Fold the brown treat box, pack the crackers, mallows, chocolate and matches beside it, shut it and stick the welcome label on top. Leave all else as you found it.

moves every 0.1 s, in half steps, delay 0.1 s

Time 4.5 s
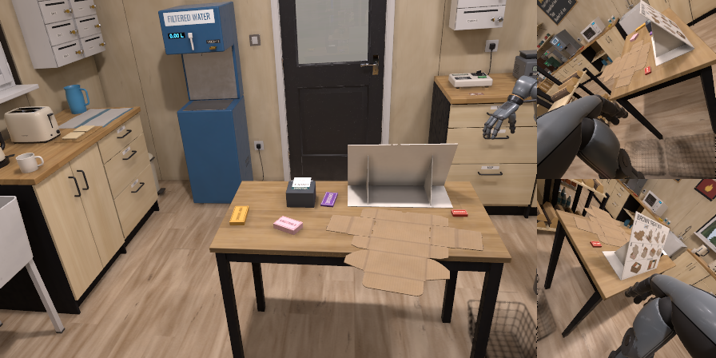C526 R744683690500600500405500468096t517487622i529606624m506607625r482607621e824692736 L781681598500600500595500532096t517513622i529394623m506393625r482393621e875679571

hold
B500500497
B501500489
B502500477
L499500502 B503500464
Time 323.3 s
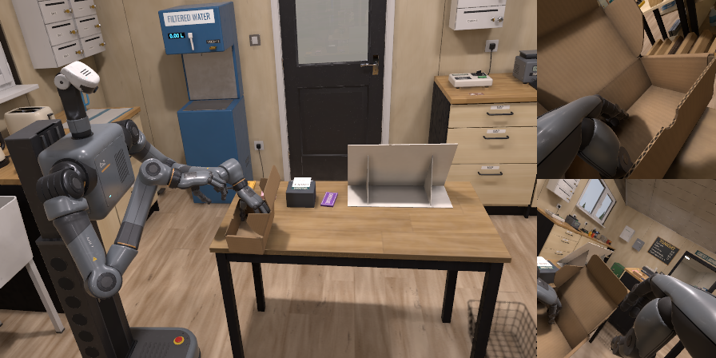C526 R441663555541590516590457509040t516519623i526575625m506575624r485575621e364691489 L466720606497600502419496558086t518500625i529397625m506396624r482398621e373684665

L509498518500522500500t504524492
L509498518500522500500r498480492
L507500519500522500500t504524493
L509500518498522499500
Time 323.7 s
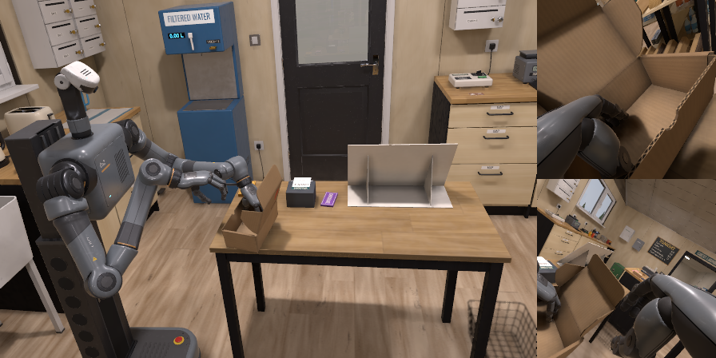C526 R441663555541590516590457509040t516519623i526575625m506575624r485575621e364691489 L467720609497600503428496569086t518500624i529397625m506397625r482398621e376681669

L507500516500522500500
L509500518500522500500t504524492
L509500518500522500500t504525492
L507500519500522500500
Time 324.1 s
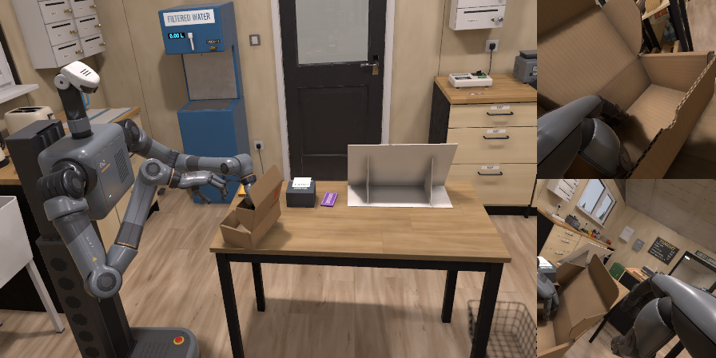C526 R441663555541590515590457509040t516519623i526575625m506575624r485575621e364691489 L470720614498600503443496582086t518500625i529397625m506397625r482398621e379677671

L509498518500522500500t504526492
L507500516500522500500t504526491
L507500516500522500500t505526491
L509500518500522500500t505527490r498479491
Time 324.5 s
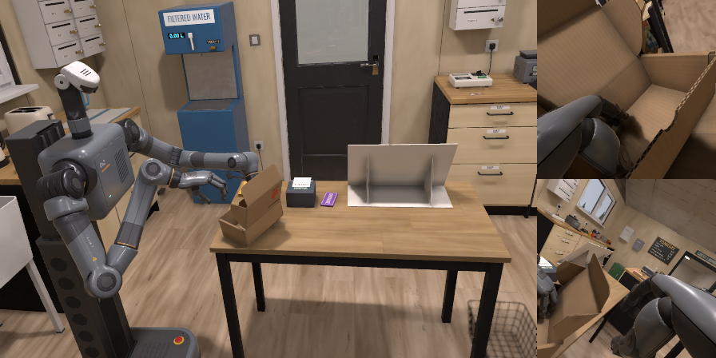C526 R441663555541590515590457509040t516519623i526575625m506575624r485575621e364691489 L471720617498600503457497590087t517501625i529397625m506397625r482398622e382674672

L509500518502522501500t505528489
L509498518501522498500t505530489
L509500518501522498500t505531488
L507500519500522500500t504532487
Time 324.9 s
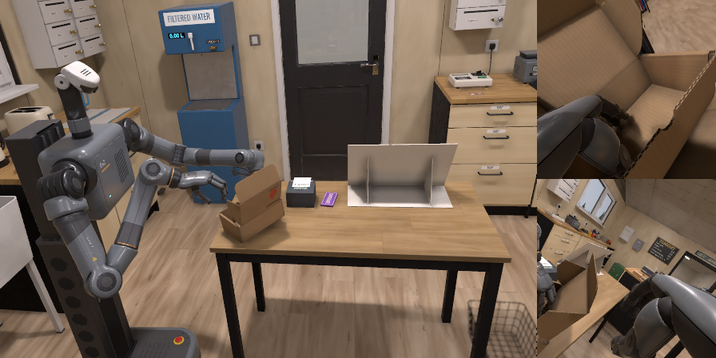C526 R441663555541590515590457509040t516519623i526575625m506575624r485575621e364691489 L473720621499600503473496596087t517501625i529397625m506397625r482398621e386672671

L507498516500522500500t505533487r498478491
L507500516500520500500t505533486
L510508516502520501500r498476490
L509524518502522501500t506532486r498475490
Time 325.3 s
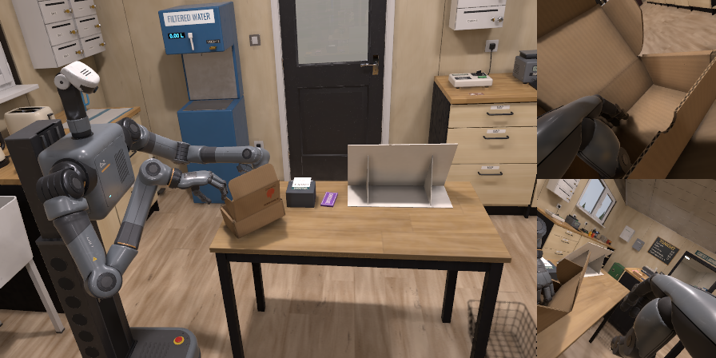C526 R441663555541590515590457509040t516519623i526575625m506575624r485575621e364691489 L475720625500600503488497599089t517503624i529397625m506397625r483400622e391669670

L507530514500518500500t506532486r497474489
L505526509500512500500r497473489
L502516504
L497516503503502500500t506531486r497473488
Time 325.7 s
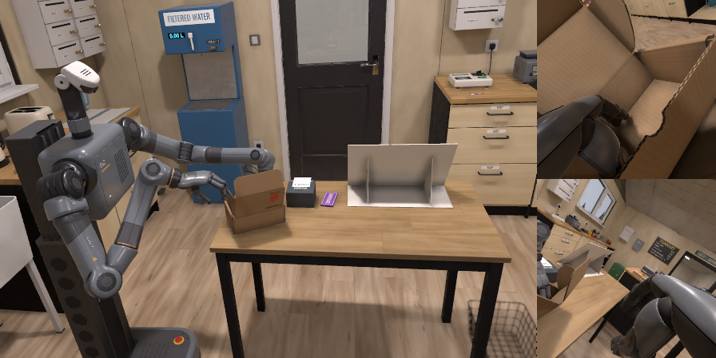C526 R441663555541590515590457509040t516519623i526575625m506575624r485575621e365691489 L477724628500600503503497600091t517505624i529397625m506398625r483400622e395668667

hold
Lt506532485r497472488
Lr497472488
R503500500 Lt501506498i500505500m500505500r500497498
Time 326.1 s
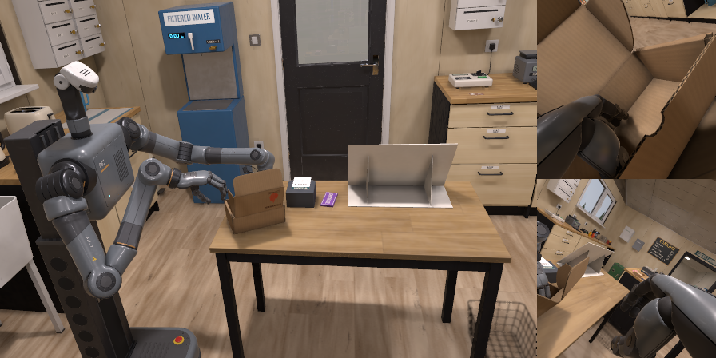C526 R441663556541590516590457509040t516519623i526575625m506575624r485575621e364691489 L477725628502600502503498600091t517505624i529397625m506397625r483400622e394669667

Lt500494499i499511500m500511500r501508499
Lt500493499i499511500m500512500r501510499
Lt500499500i500499500m500499500r500504500
Lt500491500i500503501m500501500r500504500
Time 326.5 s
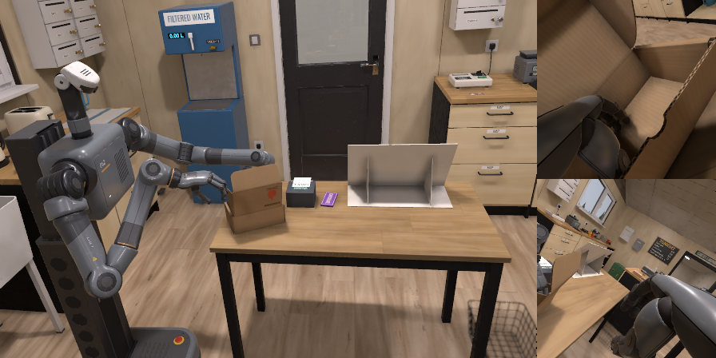C526 R442663556541590515590457509040t516519623i526575625m506575624r485575621e365691489 L476727629501600503504497600074t517499624i528408625m506408625r483408621e394669667

Lt500483500i499508500m500504500
L500498500502500501500t501481499i499512500m500507500
hold
R502500501 L500500500t500511499i500496499m500499500
